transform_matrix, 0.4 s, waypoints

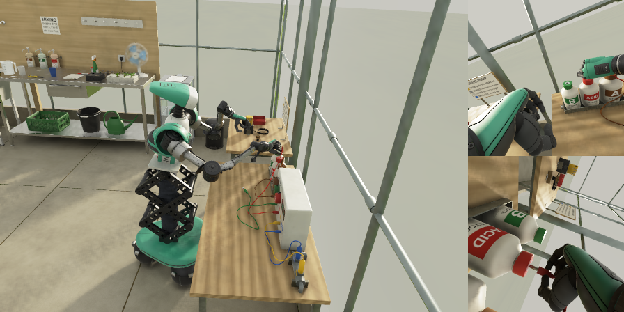R 721 -34 214, 93 1 -36, -1 100 0, 1, tips 18 35 105, 19 58 107, 6 45 63, -10 44 55, -22 42 51. L 470 133 272, 27 -25 -93, -93 -30 -19, 14, tips 18 -26 106, 17 -67 108, 7 -43 74, -10 -40 66, -22 -39 59. Base. Camera 430 -1877 1111, -1 89 -45, 100 3 5
right matrix: -0.360 -0.005 0.933 0.721 0.002 1.000 0.006 -0.034 -0.933 0.004 -0.360 0.214; gripper: 0.001; thumb: 0.018 0.035 0.105; index: 0.019 0.058 0.107; middle: 0.006 0.045 0.063; ring: -0.010 0.044 0.055; little: -0.022 0.042 0.051
left matrix: 0.228 -0.934 0.273 0.470 -0.920 -0.299 -0.253 0.133 0.318 -0.194 -0.928 0.272; gripper: 0.014; thumb: 0.018 -0.026 0.106; index: 0.017 -0.067 0.108; middle: 0.007 -0.043 0.074; ring: -0.010 -0.040 0.066; little: -0.022 -0.039 0.059
base: 0.000 0.000 0.000

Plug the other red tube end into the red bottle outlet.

right matrix: -0.456 -0.005 0.890 0.723 0.000 1.000 0.005 -0.034 -0.890 0.002 -0.456 0.211; thumb: 0.021 0.056 0.092; index: 0.023 0.037 0.093; middle: 0.006 0.046 0.061; ring: -0.011 0.045 0.053; little: -0.022 0.043 0.050
left matrix: 0.227 -0.932 0.283 0.470 -0.920 -0.301 -0.252 0.133 0.320 -0.203 -0.925 0.273; thumb: 0.017 -0.026 0.107; index: 0.018 -0.067 0.108; little: -0.021 -0.039 0.059
base: 0.000 0.000 0.001
